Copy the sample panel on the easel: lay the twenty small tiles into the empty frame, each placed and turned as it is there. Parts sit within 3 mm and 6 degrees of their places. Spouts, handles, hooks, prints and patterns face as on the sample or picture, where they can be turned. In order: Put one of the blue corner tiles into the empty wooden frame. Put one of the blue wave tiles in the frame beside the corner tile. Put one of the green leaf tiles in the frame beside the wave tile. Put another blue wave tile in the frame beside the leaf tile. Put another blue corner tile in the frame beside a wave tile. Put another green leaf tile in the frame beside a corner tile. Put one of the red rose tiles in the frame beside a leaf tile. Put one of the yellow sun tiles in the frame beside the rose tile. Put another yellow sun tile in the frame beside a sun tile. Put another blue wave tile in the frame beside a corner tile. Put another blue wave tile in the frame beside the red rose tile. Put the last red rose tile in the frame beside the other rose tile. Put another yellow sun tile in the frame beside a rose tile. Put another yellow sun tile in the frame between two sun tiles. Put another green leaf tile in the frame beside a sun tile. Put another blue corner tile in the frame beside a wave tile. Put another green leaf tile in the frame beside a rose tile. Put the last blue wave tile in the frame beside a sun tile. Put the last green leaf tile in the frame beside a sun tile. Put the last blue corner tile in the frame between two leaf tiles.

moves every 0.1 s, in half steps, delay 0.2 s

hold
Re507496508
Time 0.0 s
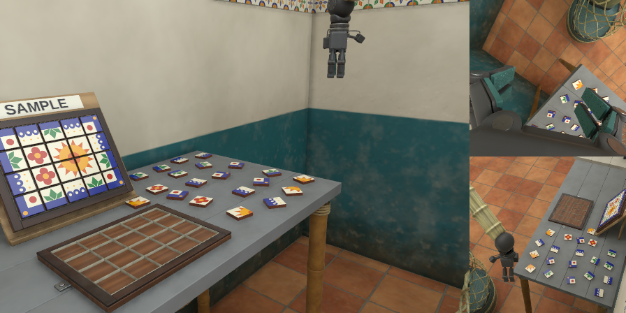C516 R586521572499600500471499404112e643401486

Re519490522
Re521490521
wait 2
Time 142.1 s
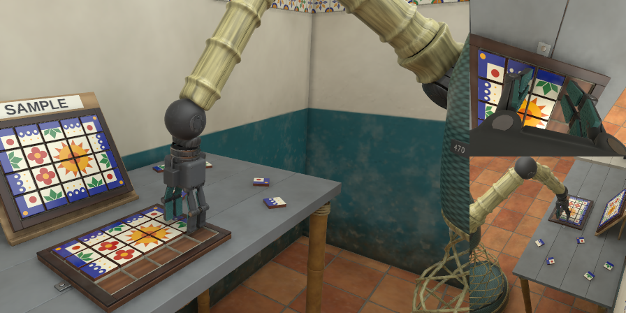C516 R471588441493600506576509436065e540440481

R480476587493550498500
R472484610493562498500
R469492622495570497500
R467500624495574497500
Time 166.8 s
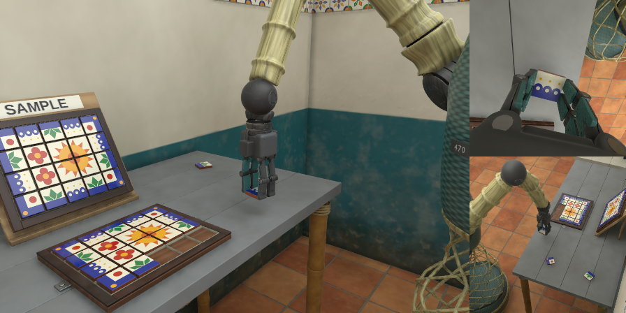C516 R510582463499600499574500433049e556425512

R420502405497416505500
R419502407498416507500
R419502409498418507500
R421502406498416507500
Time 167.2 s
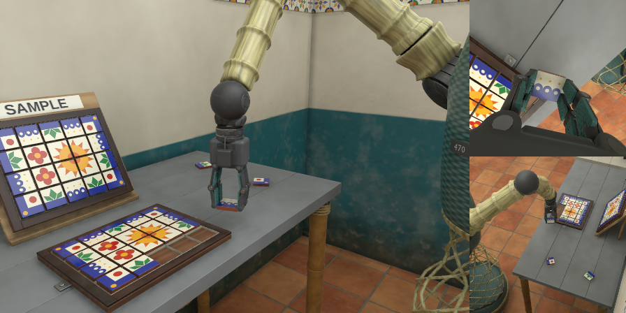C516 R492582443498600497599502489049e543439514

R421502406498416507500e444578479
R423504408500418508500e447580469
R429510414500426508500
R439514426500436506500
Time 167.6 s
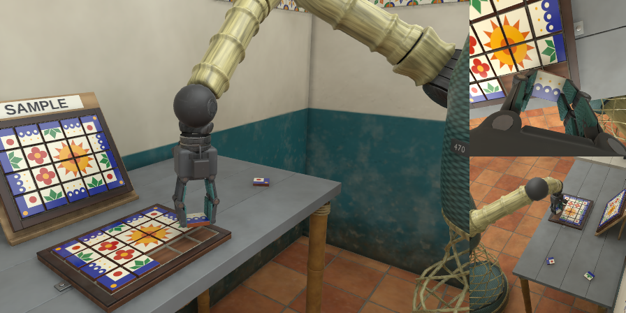C516 R475582423496600495587506550049e531456509

R457516446500454506500
R475516470499472504500
R490510486
R498506494498496501500
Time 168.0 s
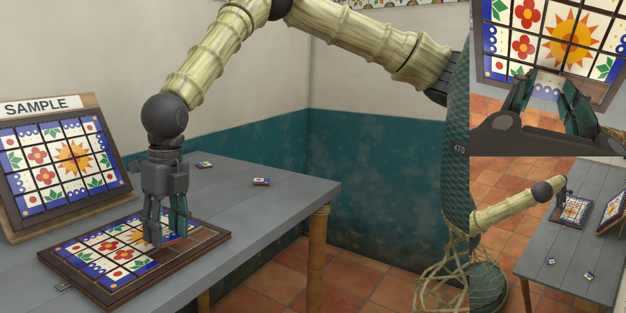C516 R465585412495600494563508577049e524467502

hold
hold
hold
hold
hold
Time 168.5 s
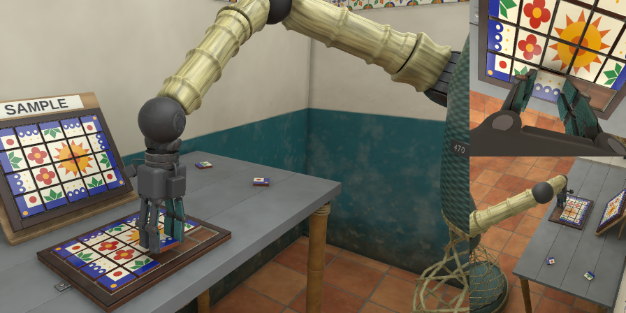C516 R464586411495600493562509578049e524468502

R504506499
R504514499
R504518499
R504518499
R502514499
R500510500
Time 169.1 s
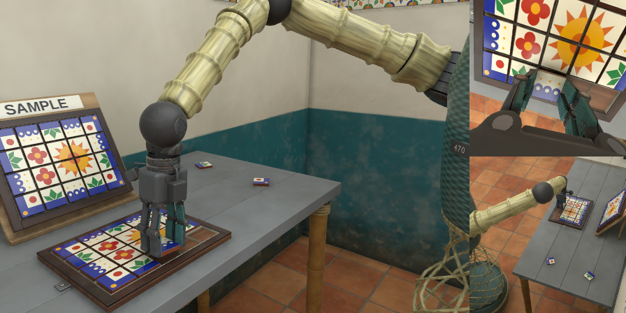C516 R465589411495600493562509578049e523469501

hold
R500502500500502500515
hold
hold
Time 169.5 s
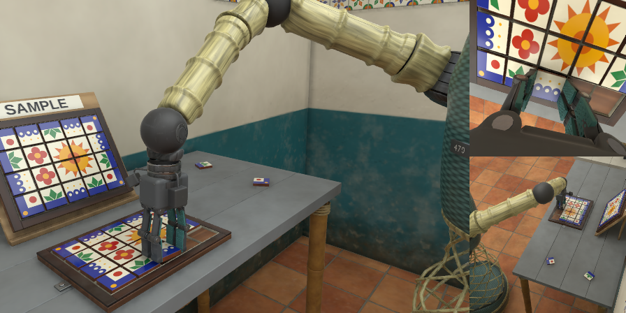C516 R465591411495600493562509578049e523470501

hold
hold
hold
R502494501
R501486504
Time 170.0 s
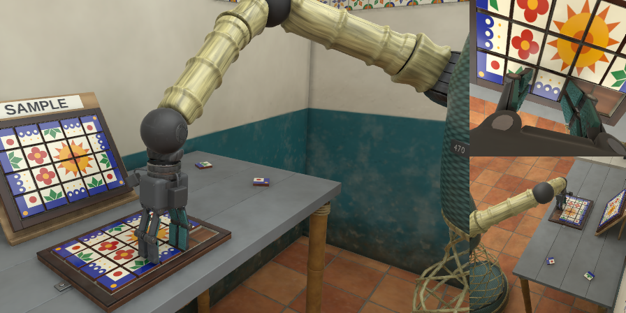C516 R465591411495600493563509578065e523470501

R500474515500504500500e508486519
R501468531500512500500e511480532
R502466564499524498500e519470551
R503472597499536496500e528464569
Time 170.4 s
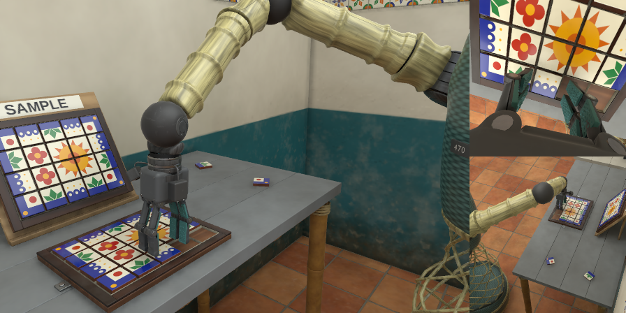C516 R465586414494600493566509575065e525467505

R502480622499544496500e534466582
R502490637501550496500e536472587
R503496641500552494500
R503500641500552494500
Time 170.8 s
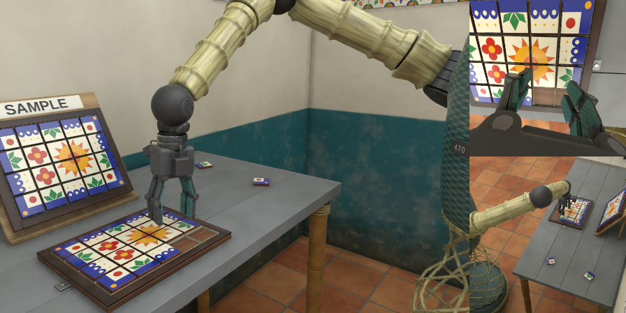C516 R466582439495600494586507550065e532459522

R503500641501552496500e542482579
R502498641501554496500e544486579
R504500643501554496500e545488574
R502500643501552496500e545490568
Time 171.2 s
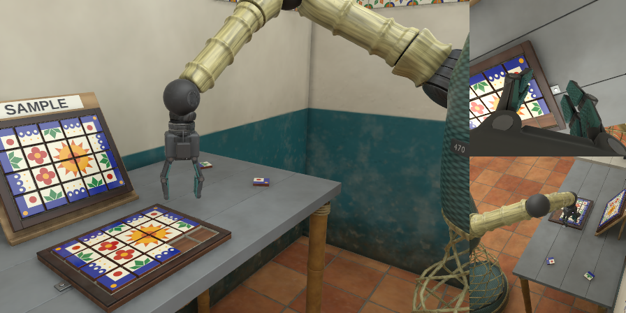C516 R467582470496600495599504513065e541455540

R502498641503552495500e544492564
R502498641503552497500e545496562
R502498641503552497500e544496558
R502500643503552497500e543500554
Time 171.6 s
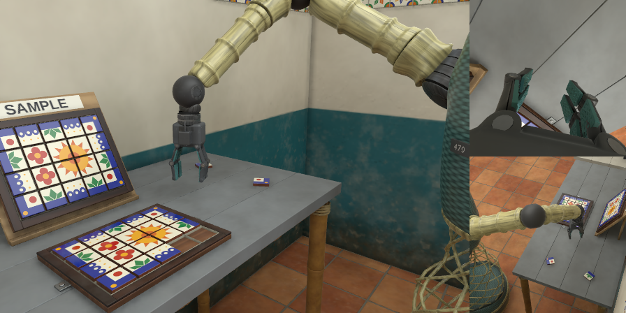C516 R467582501497600497596502473065e552454555

R502498641503552497500
R503500641503552497500
R502500641503554497500e536506544
R501504639503552497500
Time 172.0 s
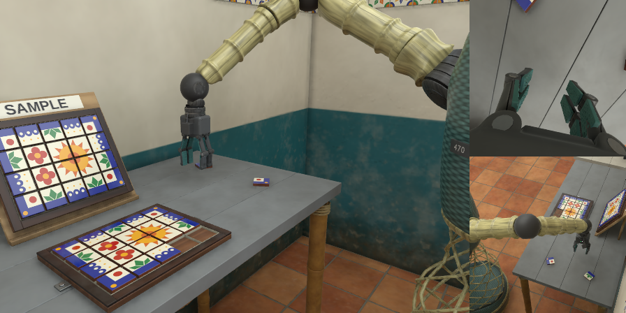C516 R468582532499600498579500438065e561454567

R500514629504548499500
R499522611504540499500
R500524577502528499500e503520518
R501524546502516499500e500520513
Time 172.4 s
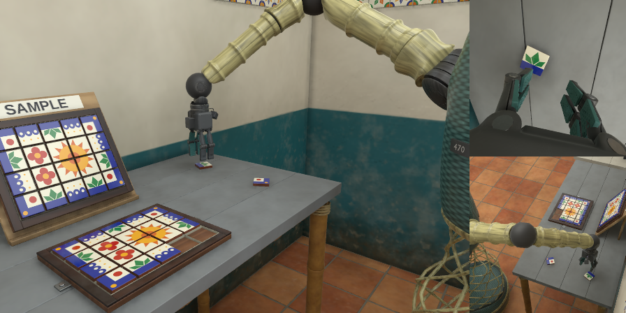C516 R469585560500600499552499414065e566458575

R501518518502508501500
R501510504
hold
hold
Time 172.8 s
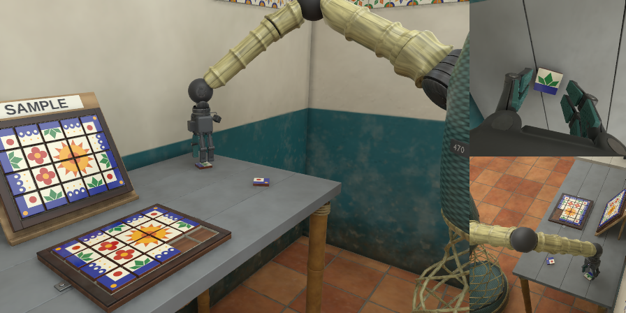C516 R469589567500600500544500410065e566461577

R499498498
hold
hold
hold
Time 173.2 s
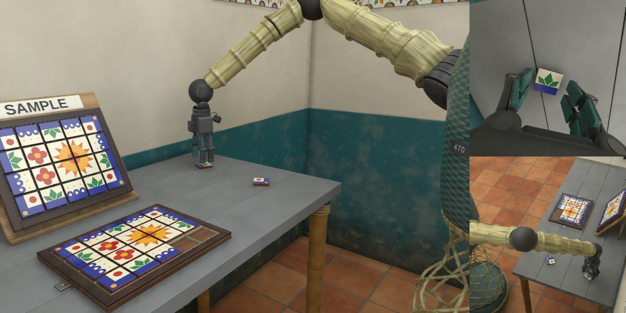C516 R469589567500600500545500410065e566461576

hold
hold
hold
R501498498
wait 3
R502506499
R502514499
R502520499500498500500
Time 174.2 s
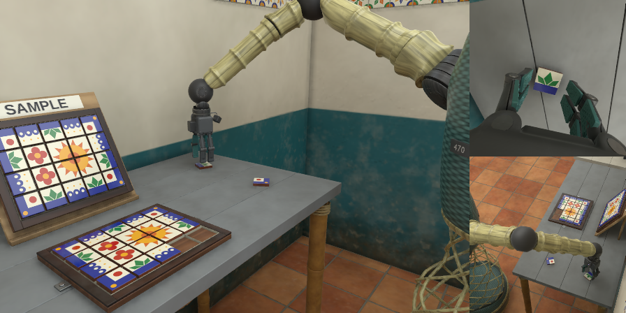C516 R469589566499600500545500411065e566461576

R500520500
R502514499
R501510498
hold
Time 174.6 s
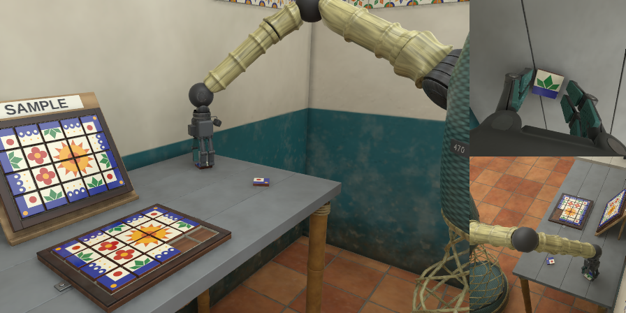C516 R469594567500600500545500411065e564463576

R499502498
R500500500500500500478
hold
hold
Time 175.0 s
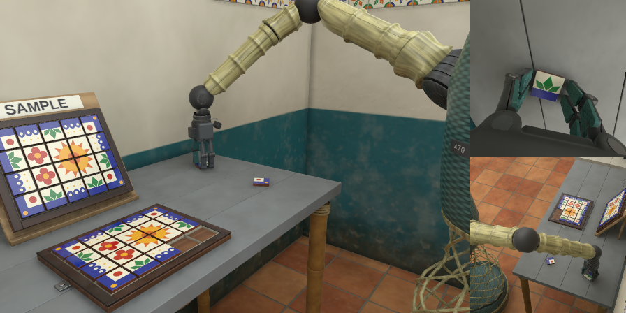C516 R469595566500600500545500411065e564463576

hold
hold
hold
R501486498500500500492
R501476496
